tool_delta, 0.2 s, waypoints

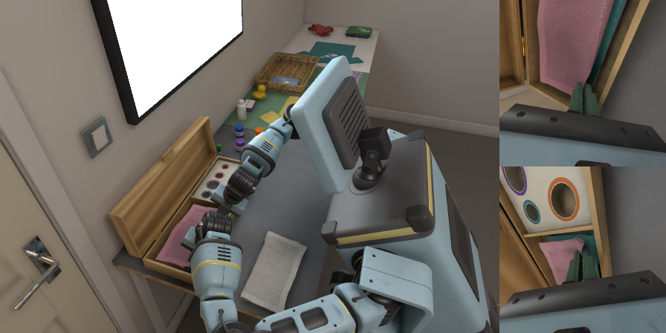R -118 858 763, -41 90 15, 84 44 -32, 4. L -187 857 588, -42 89 16, 84 45 -31, 4. Base. Camera 899, -1 64 77, 100 2 0

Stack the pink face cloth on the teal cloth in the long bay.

R500499499500500500496 L499499500500500500496 B500500500
